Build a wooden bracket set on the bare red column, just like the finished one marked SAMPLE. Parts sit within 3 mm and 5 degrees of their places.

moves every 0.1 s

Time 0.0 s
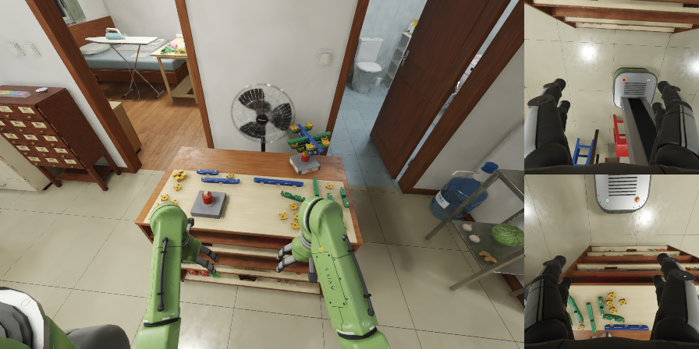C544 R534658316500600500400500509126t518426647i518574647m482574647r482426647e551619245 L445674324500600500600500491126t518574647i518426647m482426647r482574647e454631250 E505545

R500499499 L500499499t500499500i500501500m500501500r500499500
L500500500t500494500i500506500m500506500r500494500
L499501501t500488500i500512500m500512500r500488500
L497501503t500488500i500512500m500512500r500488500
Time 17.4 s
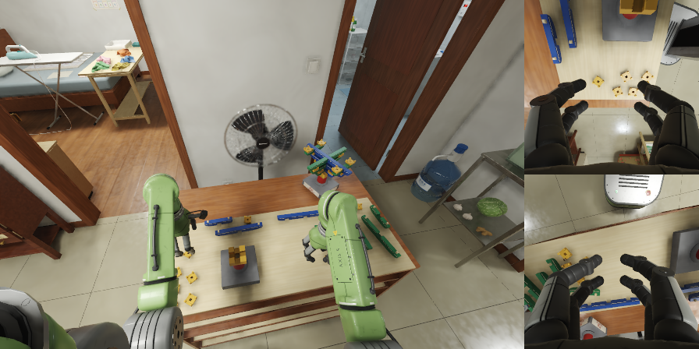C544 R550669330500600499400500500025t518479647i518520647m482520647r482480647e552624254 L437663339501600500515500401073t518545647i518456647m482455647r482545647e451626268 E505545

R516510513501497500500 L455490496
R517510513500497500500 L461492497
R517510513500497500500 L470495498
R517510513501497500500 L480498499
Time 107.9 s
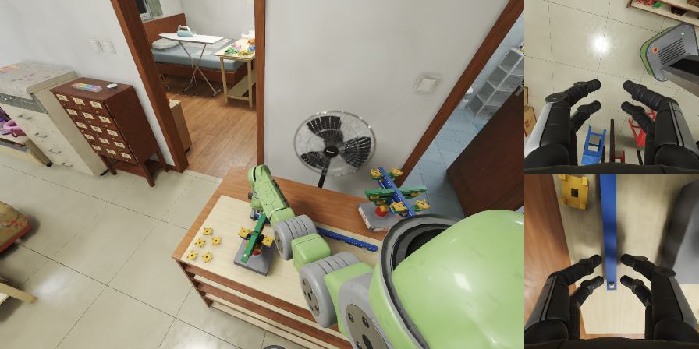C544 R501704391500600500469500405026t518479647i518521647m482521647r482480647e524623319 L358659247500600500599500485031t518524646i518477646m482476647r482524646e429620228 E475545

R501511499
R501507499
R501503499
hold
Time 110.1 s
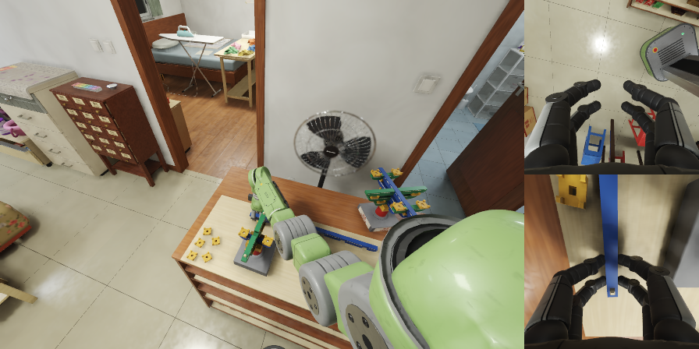C544 R501704391500600500469500405012t518486646i518514646m482515646r482486646e524624319 L358659247500600500599500485031t518524646i518477646m482476647r482524646e429620228 E475545

R500477500
R496471502
R493464505
R492457505500501500500
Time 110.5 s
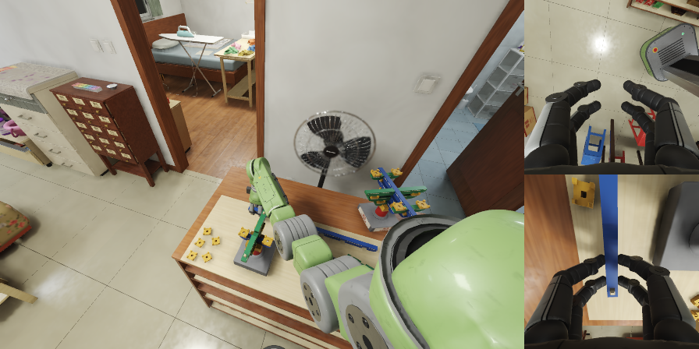C544 R500692392500600500468500405012t518486646i518514646m482515646r482486646e524622319 L358659247500600500599500485031t518524646i518477646m482476647r482524646e429620228 E475545

R492451502
R492449495499501500500
R493449487499501500500
R493454477
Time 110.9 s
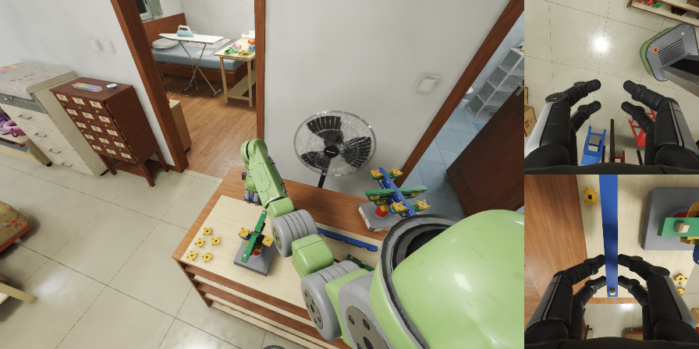C544 R496671390499600501467501406012t518486646i518514646m482515646r482486646e523616317 L358659247500600500599500485031t518524646i518477646m482476647r482524646e430620228 E475545

R493461468499501500500
R491471459499501500500
R489481453499501500500
R486492451
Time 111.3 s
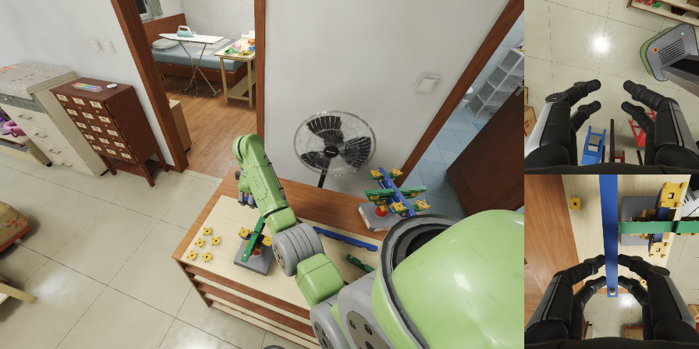C544 R492658375499600502465501406012t518486646i518514646m482515646r482486646e523616306 L358659247500600500599500485031t518524646i518477646m482476647r482524646e429620228 E475545

R485499453498501499500
R486505460
R488509468
R492510478
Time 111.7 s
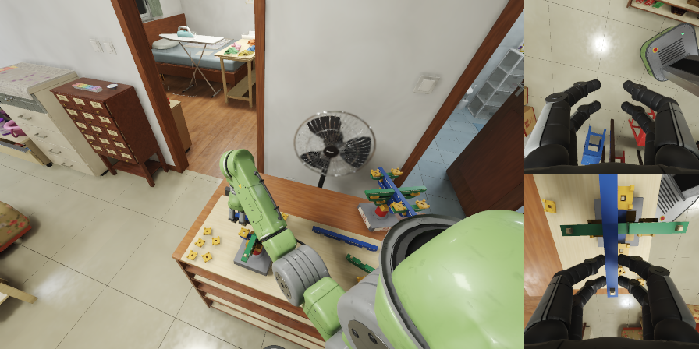C544 R485659358500600501464501407012t518486646i518514646m482515646r482486646e524620294 L358659247500600500599500485031t518524646i518477646m482476647r482524646e429620228 E475545

R496508487
R499504494
hold
R501500499
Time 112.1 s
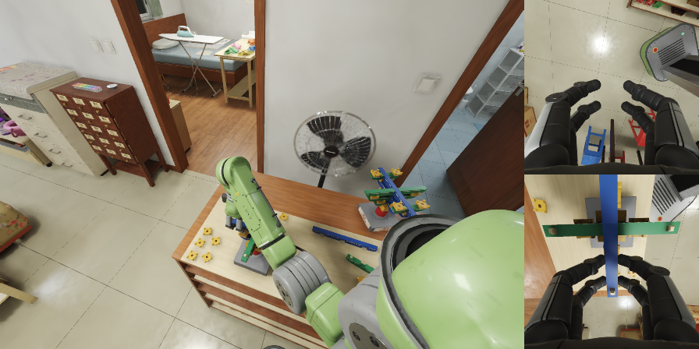C544 R484661354500600500465500407012t518486646i518514646m482515646r482486646e524622292 L358659247500600500599500485031t518524646i518477646m482476647r482524646e429620228 E475545

hold
R501500499500501500500
R501502499500502500500
R501505500500502499500
R501509500
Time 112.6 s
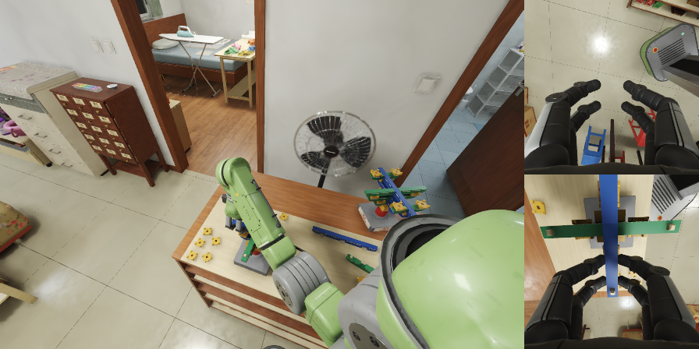C544 R484663354500600500463500407012t518486646i518514646m482515646r482486646e524622292 L358659247500600500599500485031t518524646i518477646m482476647r482524646e429620228 E475545

R501511500
R501513499
R501512499
R501509499
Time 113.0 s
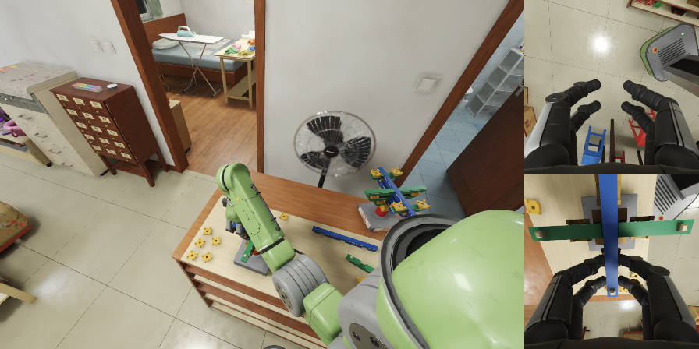C544 R484668354501600500462500407012t518486646i518514646m482515646r482486646e524626292 L358659247500600500599500485031t518524646i518477646m482476647r482524646e429620228 E475545

R501506499
R501504499e501500499
R501503499e501499499
Re500500501
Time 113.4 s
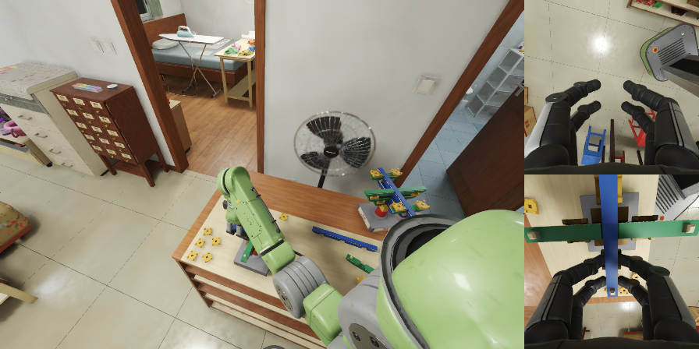C544 R484671354501600500462500407012t518486646i518514646m482515646r482486646e524627291 L358660247500600500599500485031t518524646i518477646m482476647r482524646e429620228 E475545

R501500499500499500500
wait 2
R502501499
R502502499
hold
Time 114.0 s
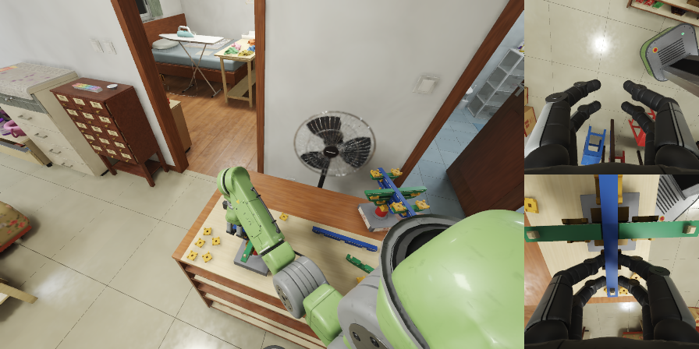C544 R484671354501600500463501407012t518486646i518514646m482515646r482486646e524627291 L358660247500600500599500485031t518524646i518477646m482476647r482524646e429620228 E475545

hold
R502495499
R502488499
R501483500
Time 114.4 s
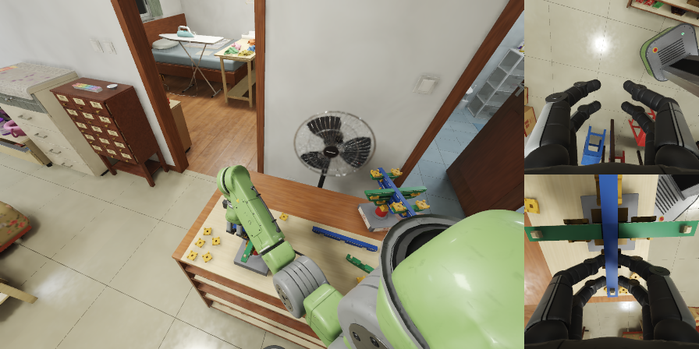C544 R484669354501600500463500407012t518486646i518514646m482515646r482486646e524626291 L358660247500600500599500485031t518524646i518477646m482476647r482524646e429620228 E475545

R501482500
R501488499
hold
hold
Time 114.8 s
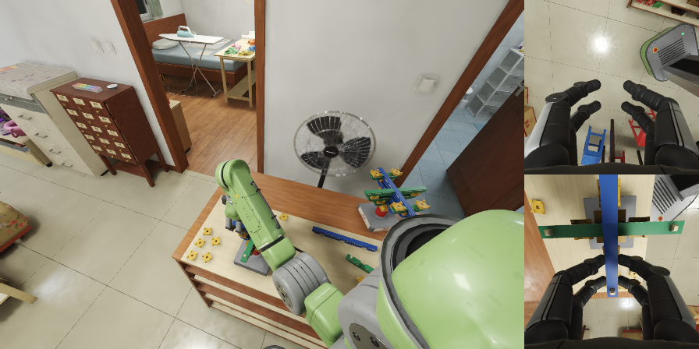C544 R484664354501600500463500407012t518486646i518514646m482515646r482486646e524623292 L358660247500600500599500485031t518524646i518477646m482476647r482524646e429620228 E475545

hold
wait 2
R502500500
hold
hold
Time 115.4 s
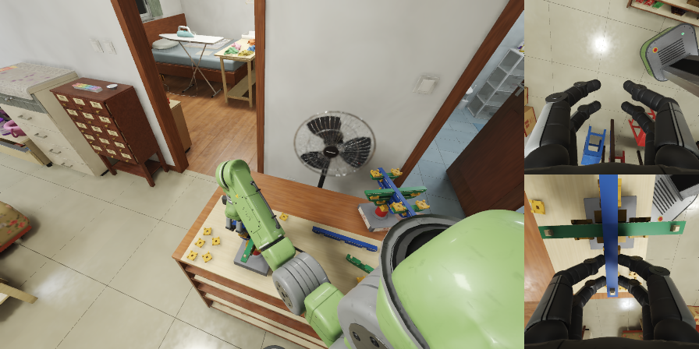C544 R484664354501600500463500407012t518486646i518514646m482515646r482486646e524623292 L358660247500600500599500485031t518524646i518477646m482476647r482524646e429620228 E475545

hold
R501500499
R500501499
R500506499
R501510500
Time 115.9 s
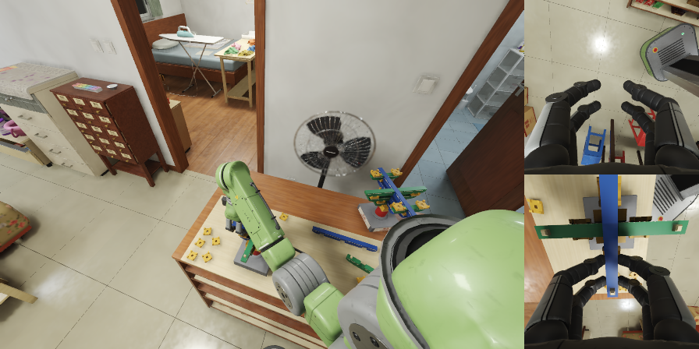C544 R483666354501600500463500407012t518486646i518514646m482515646r482486646e524624292 L358660247500600500599500485031t518524646i518477646m482476647r482524646e429620228 E475545

R501512500
R501512499
R501509499
R502504499
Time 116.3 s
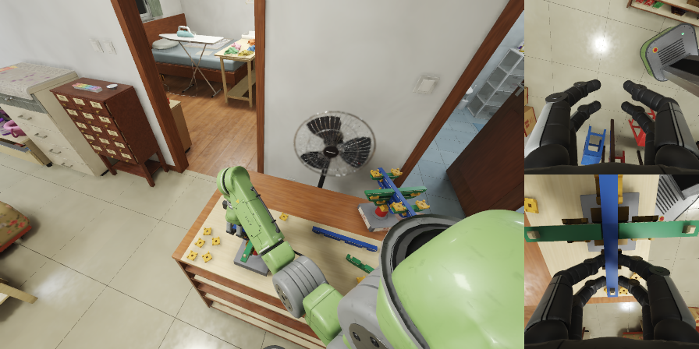C544 R483671354501600500463500407012t518486646i518514646m482515646r482486646e524627291 L358660247500600500599500485031t518524646i518477646m482476647r482524646e429620228 E475545

R502501499
R502501499500499500500
R502501499
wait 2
R502502499
R502503499
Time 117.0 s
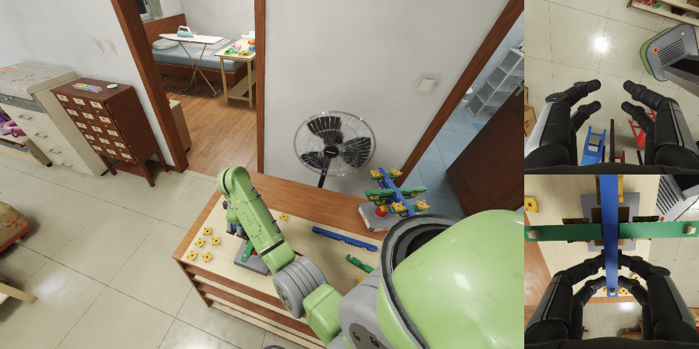C544 R484671354501600500464501407012t518486646i518514646m482515646r482486646e524627291 L358660247500600500599500485031t518524646i518477646m482476647r482524646e430620228 E475545

hold
hold
R502495499
R502488499
R502483500
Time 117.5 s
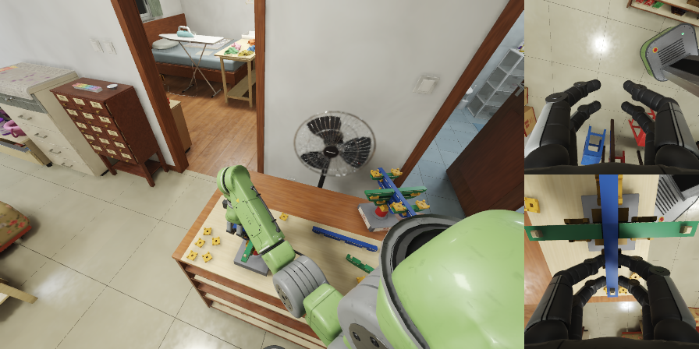C544 R484669354501600500464500407012t518486646i518514646m482515646r482486646e524626291 L358660247500600500599500485031t518524646i518477646m482476647r482524646e429620228 E475545

R502483499
R501489499
hold
hold
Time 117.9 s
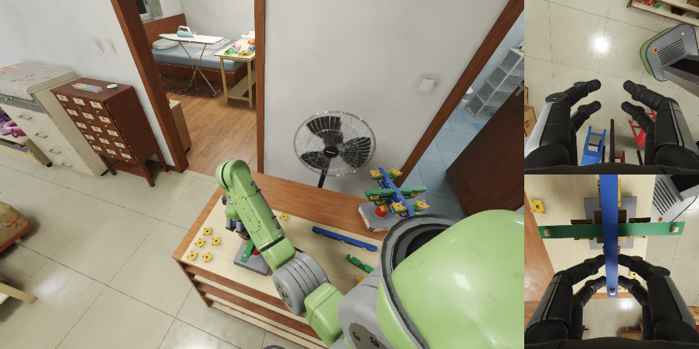C544 R484664354501600500464500407012t518486646i518514646m482515646r482486646e524623292 L358660247500600500599500485031t518524646i518477646m482476647r482524646e429620228 E475545

hold
R501500500501500500500
R501501500501501500500
R501505500
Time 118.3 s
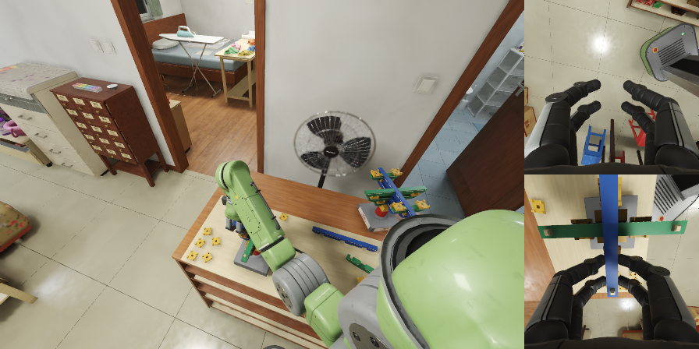C544 R484665354501600501463501407012t518486646i518514646m482515646r482486646e524624292 L358660247500600500599500485031t518524646i518477646m482476647r482524646e429620228 E475545

R501510500
R501513499
R501512499
R501508499
